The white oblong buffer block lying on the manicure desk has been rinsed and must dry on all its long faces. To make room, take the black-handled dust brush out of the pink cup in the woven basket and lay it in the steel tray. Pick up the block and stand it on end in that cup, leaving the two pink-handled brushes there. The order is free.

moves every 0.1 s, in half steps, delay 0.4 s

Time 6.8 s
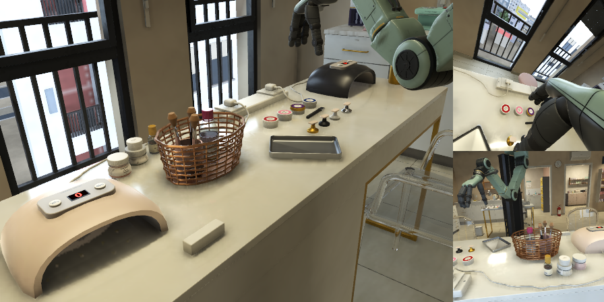C524 R551553535497600501467498594115t519487648i527625649m505626650r484626645e592547442

hold
Rm500498500
Ri497500500m500477498r500488501
Ri495500500m501448482r500451492
Ri493500499m502437455r502431465
Rm502456451r503443438
Rm502482466r504475447
Rm501496487r501495472
Rm500498492
Ri500501500m500500494
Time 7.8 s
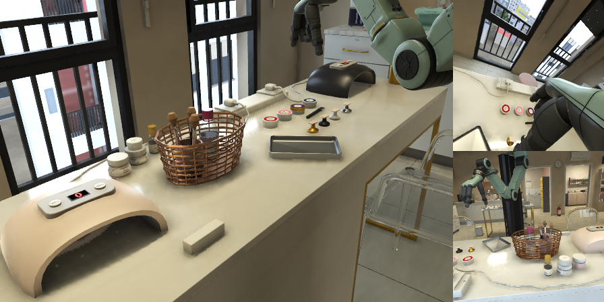C524 R551553535497600501467498594091t519487648i522623649m506571628r483574634e592547442

R494498495502498499500t500503501i500497500m500500496
R484496489503496498500t500507501i500493500
R462494476505490494500t500510501i500491500
R438494461509482488500t500510500i500491500
R421496452512478486500t500510500i500491500
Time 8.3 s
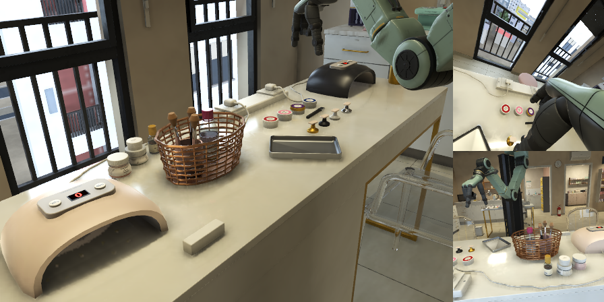C524 R551553535497600502467498594081t520487648i520621650m508553590r487548580e592547442

R416500448514478485500t500510500i500490500
R413504445514476485500t500511500i500489500
R409508443514476485500t500511500i500489500
R409510443514476485500t500511500i500489500
R413512445515476486500t500510500i500490500
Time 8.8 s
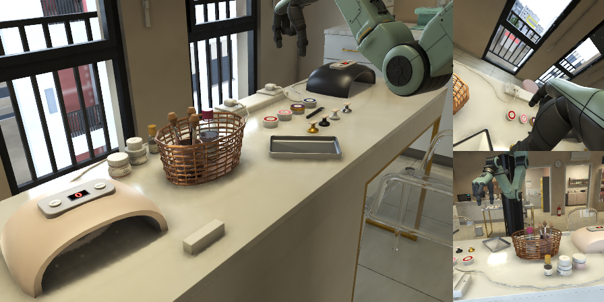C524 R538552528504600508455494589060t520501649i520607650m508553590r487548580e585548438

R413514445515474486500t500510500i500495500
R411518442515474484500t500509500i500495500
R409520443515474484500t500503499i500494499r500500499
R413520445514476485500t501514497i502481496m500500497r500500497
R416522448515476486500t500501500i499500500m500500501r500501500
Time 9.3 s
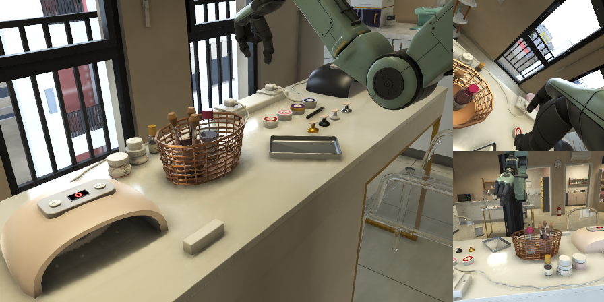C524 R512554512516595526433491574033t520519649i520589650m508553589r487548580e574551427

R415526447515474486500t500503500i500499500m500500501
R419530449512476486500t499496502i498509502r500500501
R427532453513478488500i499504501
R439536463512480489500
R452538473510482490500t500499500
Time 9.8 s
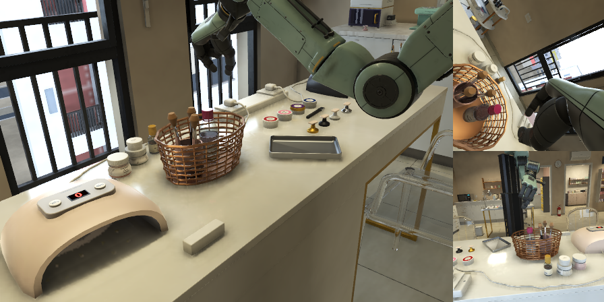C524 R488560498522587543417494555017t520530648i520580649m508552589r487549579e565551417

R468530484506486495500i500501500
R484520492503492498500
R496512498502496499500
hold
R500500500
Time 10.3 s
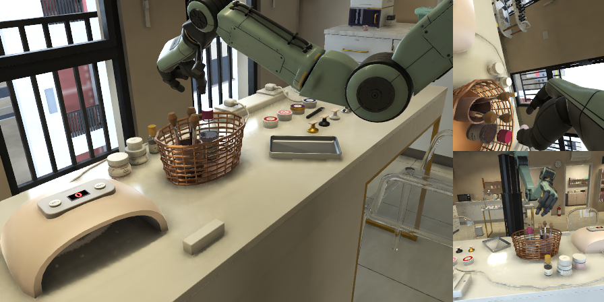C524 R471569488523579556407500538022t519527649i520584650m508552590r487548579e558549410

hold
hold
R501504502
R502510503
R504520505
R505530506
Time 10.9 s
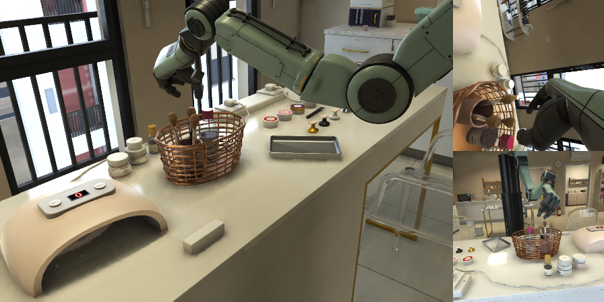C524 R469571488522578558406501535023t519527649i520585650m508552590r487548579e558550409

R506536508
R506540508
R505534506498500501500
R502524506t500502500i500499500
R501514504t500505500i500495500
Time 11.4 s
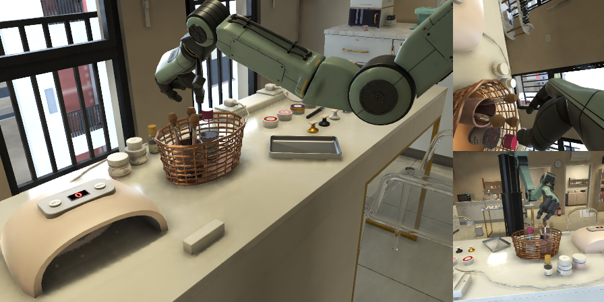C524 R470575489522578558407501536023t519527649i520585650m508552590r487548579e559550409

R501510502t500506500i500494500
Rt500506500i501494500
Rt500505500i501494500
Rt500505500i501494500
Rt500505500i500494500
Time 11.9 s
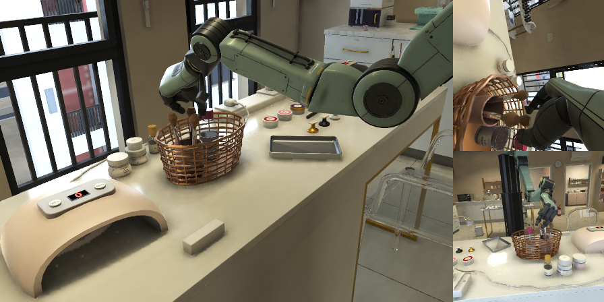C524 R471583491522579557407501536022t519528649i520584650m508552590r487548579e561552409

Rt500505500i501494500
Rt500501500i500498500
Rt500505498i501494498m500500499
Rt501510496i501490496m500500496r500500497
Rt501514496i502488496r500500496
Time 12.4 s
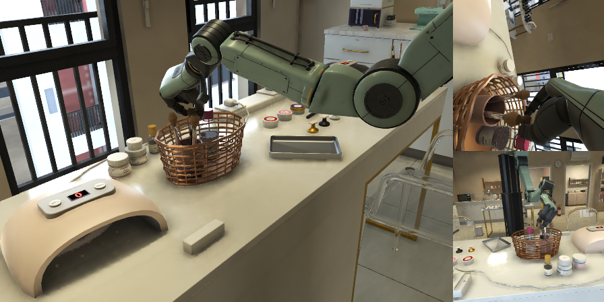C524 R471584491522579557407500536007t520537649i521574650m508552589r487548579e561552409

R500494500m500500496
R500484500m500500496r500500497
R500466500m500500496r500500497
R500448500m500500496r500500497
R500428500m500500496r500501497
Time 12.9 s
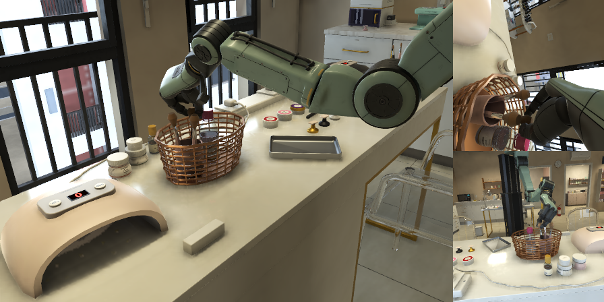C524 R471584491522579557407500536004t520539648i521572650m508553586r487548577e561552409

R500410500m500500496r500501497
R506400501
R517396502m500501497r500501497
R536408508500502500500
R558424514498502501500
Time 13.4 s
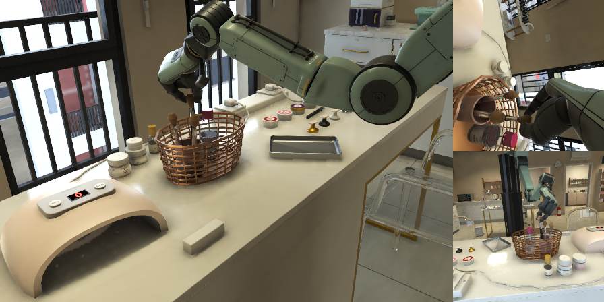C524 R471572491522579557406500535004t519539648i522572650m508553580r487549572e560550410

R577452519493508508500t502512497r499502499
R587478522489516516500
R593500527484524525500
R599518528480530533500
R602530528476534538500
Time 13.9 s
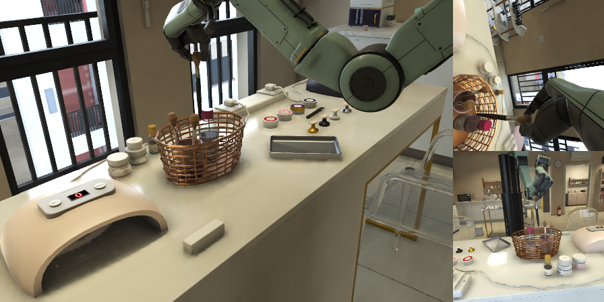C524 R478547492521579557407499536005t519539648i522572650m508554576r487550568e557546415

R602538526475534539500
R601544527475534539500
R598548526476534538500
R592550523478534537500
R588550521478532537500
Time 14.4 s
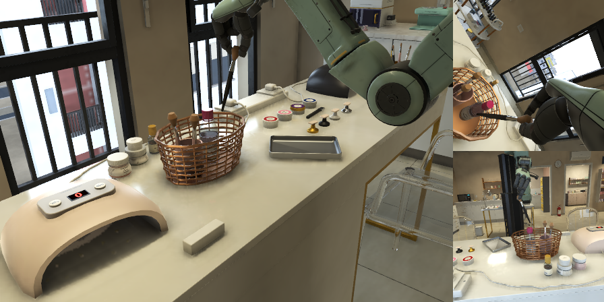C524 R503548498509591540419483557005t520539649i522572650m508554576r486552567e573556417

R587552522478532537500
R592558523476534538500
R594562522475534539500
R594564522476534541500
R591566521477534540500
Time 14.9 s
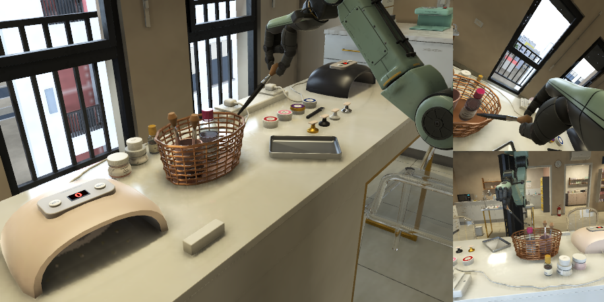C524 R528561503482596520450474583005t520539649i522572650m508554576r486552567e595566412

R588568521476534538500
R579562518479532536500
R566552515483528530500
R550540510486520521500
R532526506491514512500
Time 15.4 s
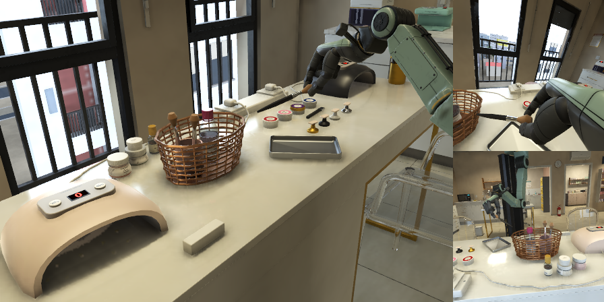C524 R553578509451587508488484598005t520539649i522572650m508554576r486552567e610571400

R515514504496508505500
R506506501
hold
R500498500500500500500
hold
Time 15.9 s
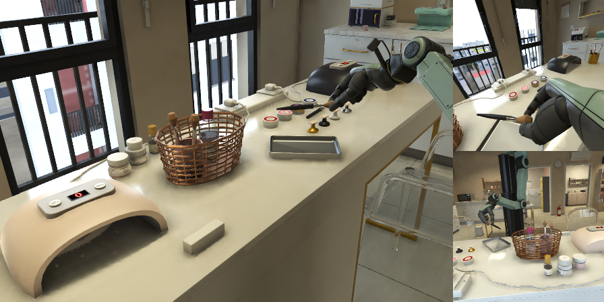C524 R568590513432573509513499599005t520539649i522572650m508554576r486552567e615573394

hold
R500504500
R500516500e500516500
R499530498e500532500
R499542498e499542498
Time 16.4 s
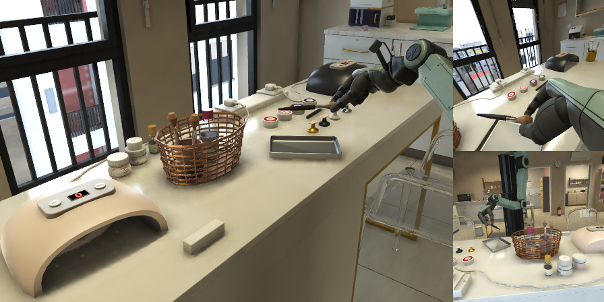C524 R569590513431572510514500599005t520539649i522572650m508554576r486552567e615573394

R500550500e500542497
R500550500e500542497
R500542500t503512496e500540500
R500540500e500540500
R500538500e500540500
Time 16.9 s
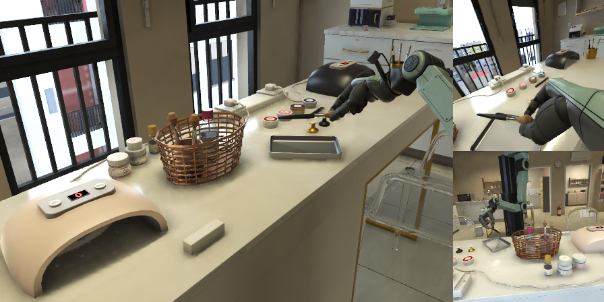C524 R569598513431572510514500599005t520539649i522572650m508554576r486552567e615578393

R500540500e500540500
R500538500e500540500
R500538500e500540500
R500536500e500540500
R500530500e500540503
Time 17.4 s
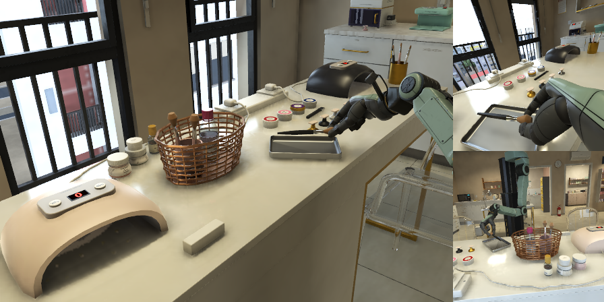C524 R569610513431572510514500599005t521539648i522572650m508554576r486552567e615590393

R500516500e500528503
hold
hold
hold
hold
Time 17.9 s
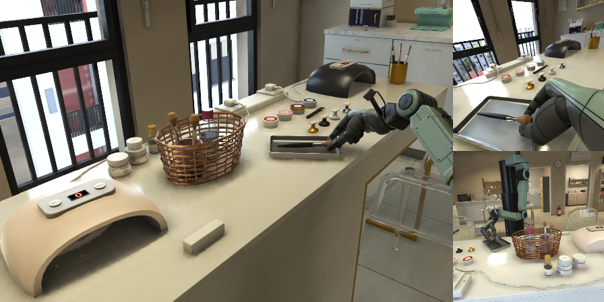C524 R569619513431572510514500599005t521539648i522572650m508554576r486552567e615601393

R500504500t501508498i501491497
R500506500t500502499i500497499
Rt500499500i500501500
hold
Rt500499500i500501500
R500500500
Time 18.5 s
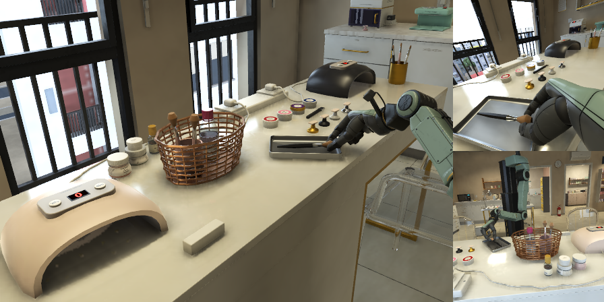C524 R569620513431572510514500599005t521539648i522572650m508554576r486552567e615602394

R500492500t500496500i500503500
R499480498t500498500m500500501r500499501
R494466492502498496500t499495500i499505500m500499503r500498503
R483458480504496489500t499493500i498507499m500500505r501497507
R461456459509492478500t499491500i498508499m500497506r501497508
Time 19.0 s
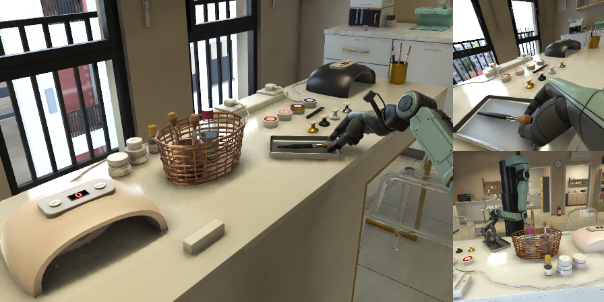C524 R569620513431572510514500599008t521538648i521575650m508554576r486552567e615602394

R443460438511490469500t500494500i499506500m500499507r500499507
R434468427512488466500m500501505r500500505
R432478426512488466500m500501505
R433486428512488466500m500500503
R434488429511488469500m500500503r500500501
